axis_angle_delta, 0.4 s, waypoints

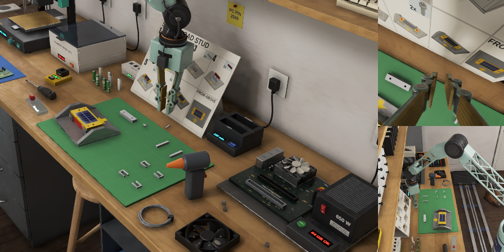R 787 -384 81, -2 7 -100, 32 -94 -7, 20. Base. Camera -215 -1616 977, 57 63 -52, 76 -65 5

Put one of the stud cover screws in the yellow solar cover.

position: 1.9 -1.1 -1.2; rotation: -0.51 -0.13 -0.85 7.8
